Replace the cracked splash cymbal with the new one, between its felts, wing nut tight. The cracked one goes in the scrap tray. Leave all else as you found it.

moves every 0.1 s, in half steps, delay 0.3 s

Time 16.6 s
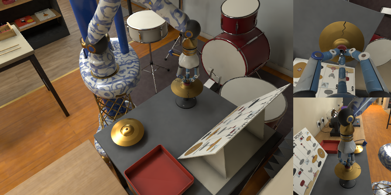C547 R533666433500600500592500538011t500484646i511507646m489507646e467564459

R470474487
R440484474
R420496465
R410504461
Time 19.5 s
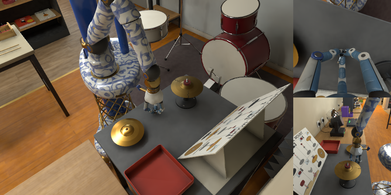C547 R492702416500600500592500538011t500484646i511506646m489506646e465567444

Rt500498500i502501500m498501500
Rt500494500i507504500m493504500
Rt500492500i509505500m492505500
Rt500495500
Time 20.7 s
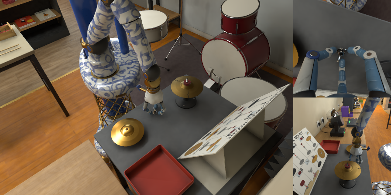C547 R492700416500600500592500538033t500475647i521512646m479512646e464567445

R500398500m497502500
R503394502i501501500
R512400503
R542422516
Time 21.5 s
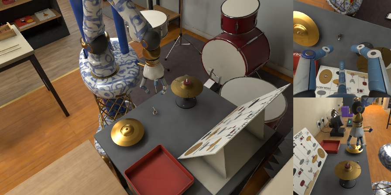C547 R494664417500600499592500538052t500466647i529517646m471517646e445554461

R597500541e560524500
R588506537
R573516532
R541526518
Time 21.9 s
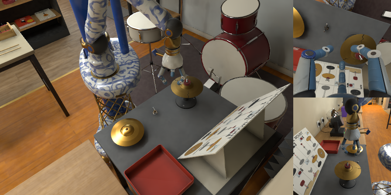C547 R517659426499600500592501538052t500466647i529517646m471517646e455557460

R514532504
R500522500
hold
hold
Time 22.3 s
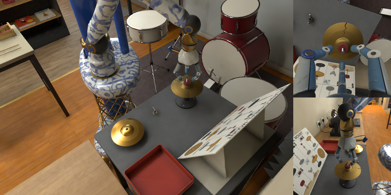C547 R532662433499600500592501538052t500466647i529517646m471517646e466563460

hold
hold
R500512500t500501500i499500500
R500522500t500504499i495497499m505497499
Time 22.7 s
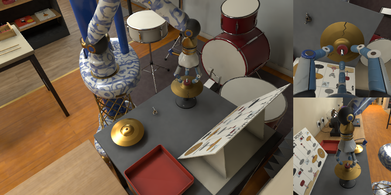C547 R533665433500600500592500538052t500466647i529517646m471517646e467563459

R500526500t500502500i498499500m501499500
R497522501t500502500i498499500m502499500
Rt500505499i494496499m506497499
R500502500t500501500i499499500m501500500
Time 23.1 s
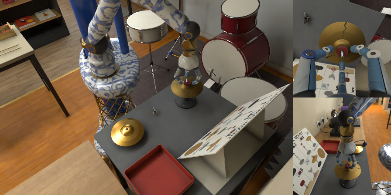C547 R533668433500600500592500538050t500467646i529517646m471517646e468564459

R500500500t500505499i494497499m506497499
Rt500503501i498499501m501499501
Ri497499501m502498501
Rt500503501i497499501m502498501
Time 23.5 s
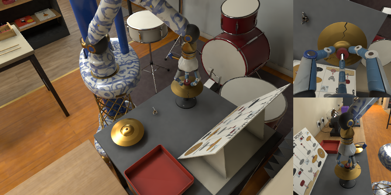C547 R533671433500600500592500538040t500471646i524514646m475514646e469565458

Rt500505500i496498500m504498500
Rt500505500i496497500m504498500
Rt500505500i495497500m505498500
Rt500502499i497498499m503499499
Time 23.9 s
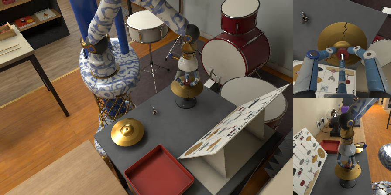C547 R532671433500600500592500538034t500475647i521512647m478512647e469565458

Rt500505497i492496496m507496496
Rt500509496i488493494m512493494
Rt500510496i487493493m513493494
hold
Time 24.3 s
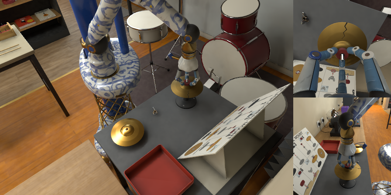C547 R532671433500600500592500538030t500478647i520511647m479512647e469565458

hold
R500488500
R500474500
R500470500
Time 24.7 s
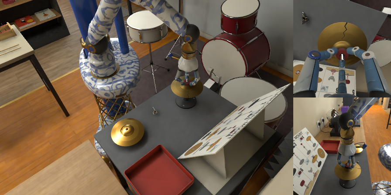C547 R532671433500600500592500538028t500479646i518511646m480511646e469565458

R500470500
R500468500
R498468496
R483472482
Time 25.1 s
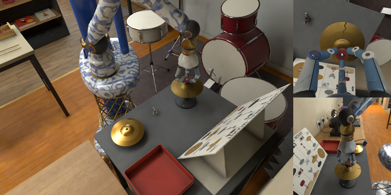C547 R532666433500600500592500538028t500479646i518511646m480511646e467563459

R464478464
R445490446
R432502433
R427508429
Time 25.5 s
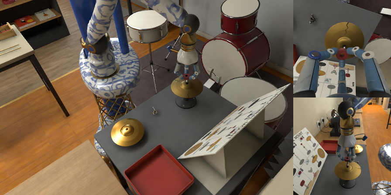C547 R530659430500600500592500538028t500479646i518511646m480511646e463562460

R425510428
R427518429
R432532433
R450558449
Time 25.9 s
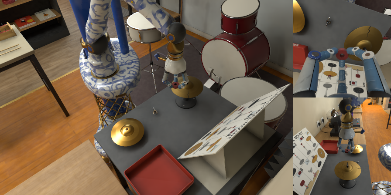C547 R515660416500600500592500538028t500479646i518511646m480511646e456559457

R470582470
R487596487e538528468
R495600497e546534468
R500596500e544538467
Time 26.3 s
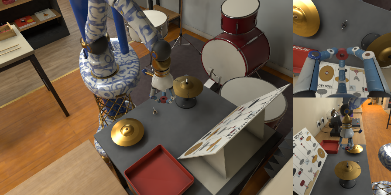C547 R502670403500600501592500539028t500479646i518511646m480511646e454560451

R502590501
R502568501
R501544503
R499522502
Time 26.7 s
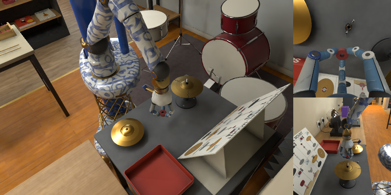C547 R501691402499600501592500538028t500479646i518511646m480511646e463567443

hold
hold
hold
hold
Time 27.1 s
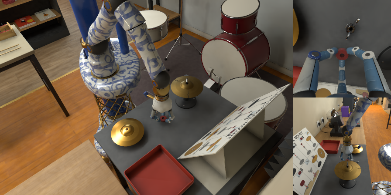C547 R501700402500600500592500538028t500479646i518511646m480511646e467572439

R500504500
R500508500
R500508500
R500508500t500507497i491495496m509495496
R500506500t500502499i497498499m503498499
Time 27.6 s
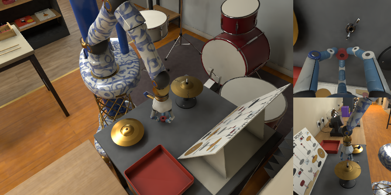C547 R501700402500600500592500538028t500479646i518511646m480511646e467573438

R500504500t500499500i501500500m499500500
Rt500499500i501501500m499501500
Rt500498500i501501500m499501500
Rt500498500i502501500m498501500
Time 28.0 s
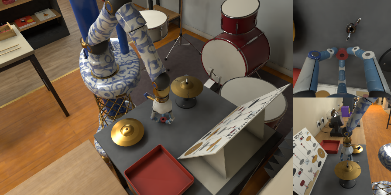C547 R501702402500600500592500538029t500478646i519511646m479511646e468574438

Rt500494500i505503500m495503500
hold
Ri504502500m497502500
Rt500498500
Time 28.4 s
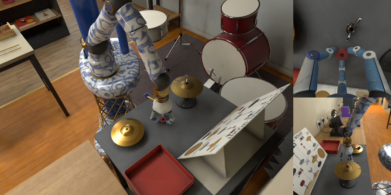C547 R501702402500600500592500538034t500476646i521513647m477512647e468574438

hold
R500498500i501500500
R500482500
R500462500
R499438502
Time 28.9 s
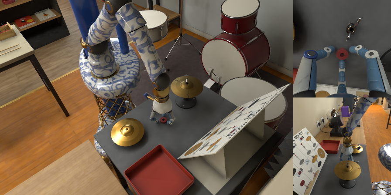C547 R501702402500600500592500538043t500470647i525515647m474515647e468574438

R500420500
R500408500
R500402500
R500400500
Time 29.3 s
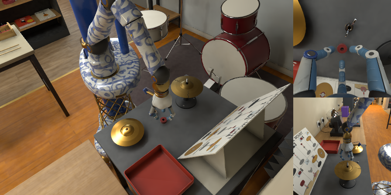C547 R501692402500600500592500538044t500470647i526515647m474515647e465569441

R505402503t500497500i502501500m498502500
R524418521t500491500i507504500m493504500
R546440543t500486500i512507500m488507500
R561466560t500483500i515509500m485509500
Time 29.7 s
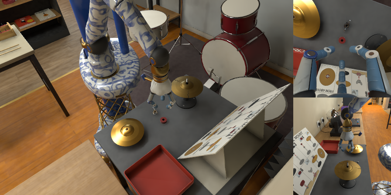C547 R501673403500600500592500538044t500470647i526515647m474515647e455561449

R568488567t500482500i516510500m484510500
R571500570t500482500i517510500m483510500
R571504570t500482500i517510500m483510500e537510517
R568504567t500482500i517509500m483509500
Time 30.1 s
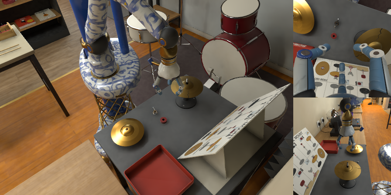C547 R512659413500600500592500538073t500455647i538522647m462522647e453558455

R561502560t500484500i517509499m484509499
R545500545t500485500i515509499m485509499
R530502530t500491500
R514500514t500493500
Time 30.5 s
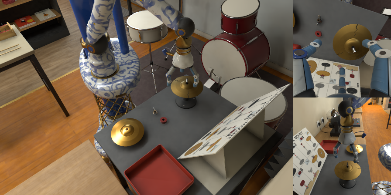C547 R527660427499600500592501538119t500432647i558534647m442534647e461561459

Rt500496499
hold
R500500500
hold
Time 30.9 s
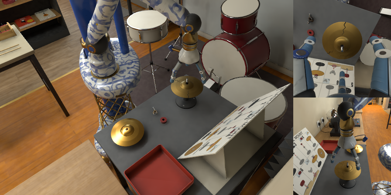C547 R533660433500600500592500538142t500419647i571541646m429541646e465562460

Rt500496498i504502498m496502498
Rt500487492i513507493m488507493
Rt500478486i520511487m480511487
Rt500477483i521512484m479512484
hold
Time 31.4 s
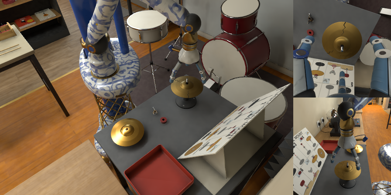C547 R533660433500600500592500538142t500417646i571541646m429542646e465562460

Rt500493493
hold
hold
R498518499t500503502i498499502m502499502
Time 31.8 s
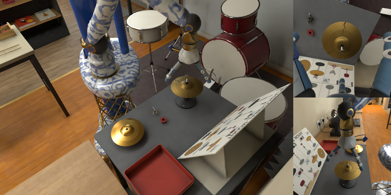C547 R533660433500600500592500538142t500392629i592553632m408553632e465562460

R498536499t500509507i492495505m508495505
R498544499t500512510i489494508m511493508
R497546498t500512510i490494508m511494508
R498548499t500503502i497498502m503498502
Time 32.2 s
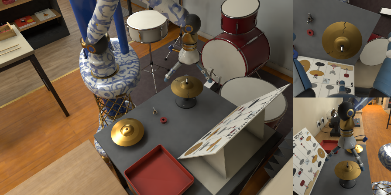C547 R533662433500600500592500538142t500391627i595555629m405555629e465562460

R500548500t500512506i484490509m516491509
R500542500t500502502i497498502m503498502
R498532499t500509505i485492508m513492507
R497518501t500496498i504503498m496503498
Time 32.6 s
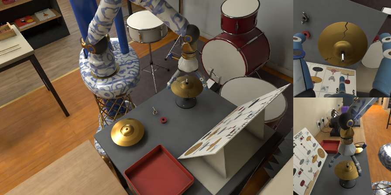C547 R532672432500600500592500538142t500404638i585549637m416548637e469565458

Rt500498499
R500500500
Rt500501502i500500501m499500501
Rt500506504i497498503m503498503
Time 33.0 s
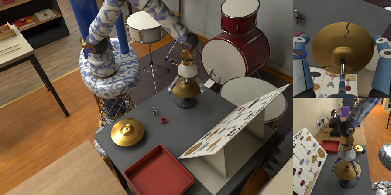C547 R532679432500600500592500538142t500410641i574543643m425543642e472568457

Rt500507504i496497503
Rt500506504i495497504m506496504
Ri495497503m506497503
Rt500502501i495497503m505497503
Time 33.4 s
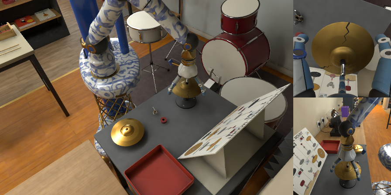C547 R532680432500600500592500538142t500407640i580546641m420547640e472568457

Rt500503501i494497502m504498502
Rt500503502i499499501m503498502
Rt500503502i500501500m499500500
Rt500504501i501501499
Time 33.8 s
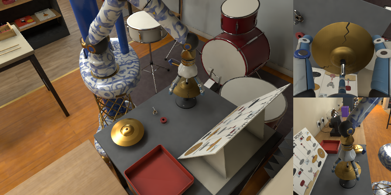C547 R532679432500600500592500538142t500414645i574543645m426543645e472568457

Rt500505500
Rt500501500i498499501m502499501
Rt500512504i481489507m519489507
Rt500525506i464479508m537479508
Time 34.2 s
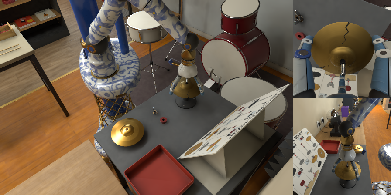C547 R532679432500600500592500538142t500418647i573543645m426542645e472568457

Rt500536505i452472505m549472505
hold
Rm547473504
hold
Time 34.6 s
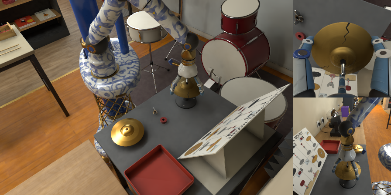C547 R532679432500600500592500538142t500421647i571541646m428541646e472567457

hold
R500486500
R500470500
R500462500
R500460500
R500454500
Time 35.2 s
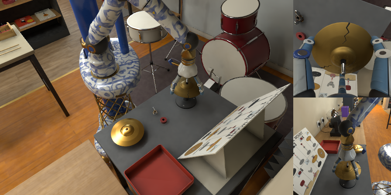C547 R532678432500600500592500538142t500422648i571541646m430541646e471567457

R498450496
R486450474
R474456449
R464474428
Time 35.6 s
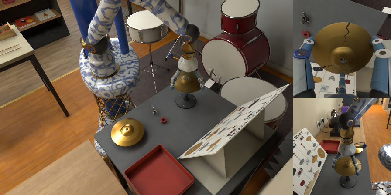C547 R532669432500600500592500538142t500422648i571541646m430541646e468564458

R457494413m546472504
R454508407
R453514406e497508469
R453518408
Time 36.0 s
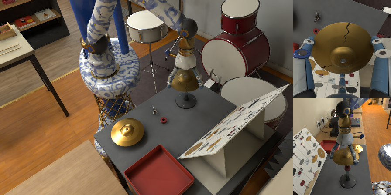C547 R527661422500600500592500538142t500422648i571541646m430541646e462562456

R453522408
R453526408
R458526409
R460528408
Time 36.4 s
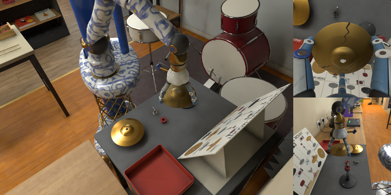C547 R517663402500600500592500539142t500422648i571541646m429541646e461564449

R463528408
R467528406
R471530403
R472530402
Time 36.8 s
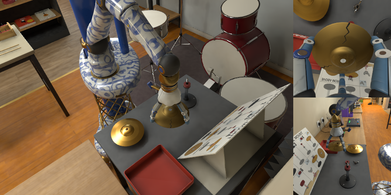C547 R507669382500600501592500538142t500422648i571541646m429541646e461569438

R474530403
R475530404
R477530405t500535504i454474504m545471504
R479534413
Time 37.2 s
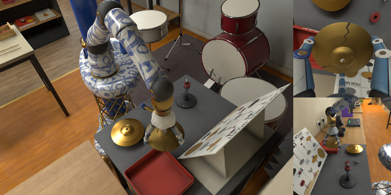C547 R499676361499600501592500539142t500422648i571541646m429541646e462580424

R482536426
R489534452
R496530478i455473504m546472504
R500518493
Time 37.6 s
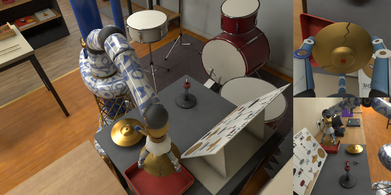C547 R494682343499600501592500539142t500422648i570541646m429540646e461596410

R501506498498500499500
hold
hold
Ri456472504m546473504
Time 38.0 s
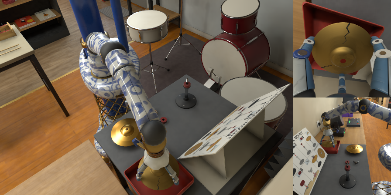C547 R492690334499600500592501539142t500422648i570542646m429540646e460606405

hold
hold
R499516504
R498536506
R499544502
